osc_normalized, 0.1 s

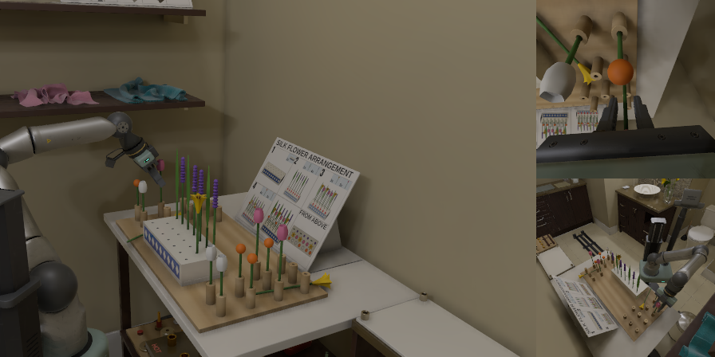R 540 -44 132, 37 -38 -84, 72 70 0, 24. Camera -920 -733 670, 93 21 -31, 24 -97 4

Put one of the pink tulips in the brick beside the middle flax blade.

[0.000, 0.000, 0.000, 0.000, 0.000, 0.000, 0.99]
